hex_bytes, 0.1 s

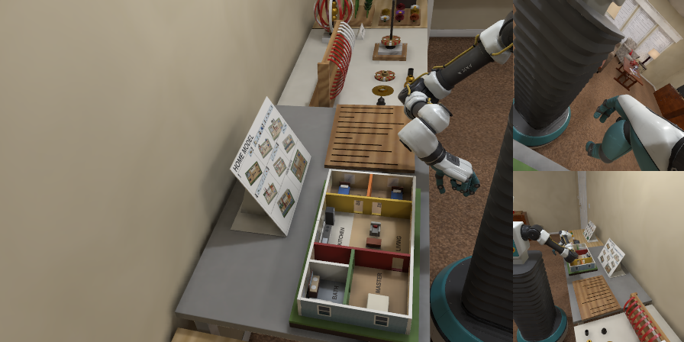R 447 889 945, 8 100 0, 96 -8 -26, 44, tips 15 17 124, 24 76 125, 6 76 125, -10 40 66, -21 39 59. Base. Camera 1078, -7 62 78, 99 12 0

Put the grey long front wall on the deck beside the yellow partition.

done
